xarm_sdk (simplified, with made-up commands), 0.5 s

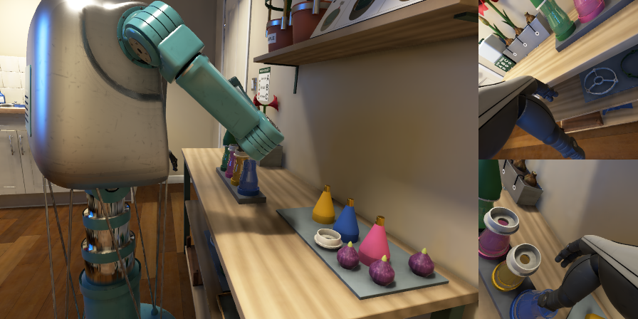R 469 -88 181, 0 0 -100, 100 -5 0, 66, tips 15 6 125, 21 87 126, 4 87 125. L 311 302 17, 0 0 -100, -100 0 0, 96, tips 15 12 123, 21 -106 124, 4 -106 125. Base. Camera -186 -795 368, 63 74 -24, 77 -64 5
right.set_servo_cartesian([469.1, -87.6, 181.5, 179.8, -0.3, 86.9])
right.set_gripper_position(586)
right.move_thumb(15.0, 6.1, 124.6)
right.move_index(21.3, 87.3, 125.7)
right.move_middle(3.7, 87.2, 125.2)
left.set_servo_cartesian([311.3, 302.2, 17.3, -180.0, 0.0, -90.0])
left.set_gripper_position(850)
left.move_thumb(15.2, 11.9, 123.1)
left.move_index(21.2, -105.6, 124.3)
left.move_middle(4.1, -106.2, 125.3)
base.move(0.0, 0.0, 0.0)

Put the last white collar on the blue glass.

right.set_servo_cartesian([437.0, -212.4, 164.4, 179.9, -0.1, 71.6])
right.set_gripper_position(588)
right.move_thumb(15.1, 5.5, 124.5)
right.move_index(21.2, 87.7, 125.7)
right.move_middle(3.7, 87.4, 125.2)
